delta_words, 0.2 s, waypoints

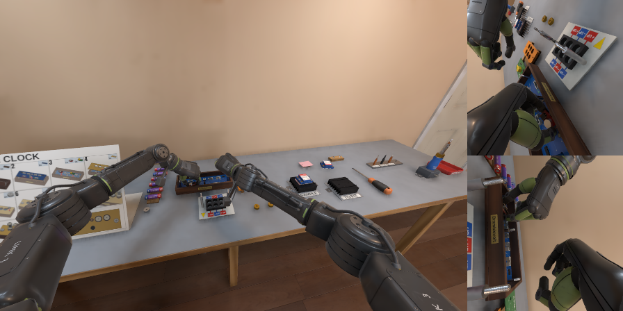R -28 430 597, 9 63 77, -82 -39 42, 4, tips 17 33 106, 18 61 108, 7 44 74, -10 40 66, -22 39 59. L -184 500 578, -9 94 32, -99 -5 -15, 13, tips 15 -27 124, 15 -64 125, 6 -45 63, -10 -43 56, -22 -42 51. Base. Camera 1335, 0 52 85, 100 0 0

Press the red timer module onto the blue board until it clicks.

R right 0t500500500i500500500m500500499r500499499l500500500 L right 2 up 1 tipaway 0 close 1t500498500i500501500m500500500r500500500l500500500 B500500500
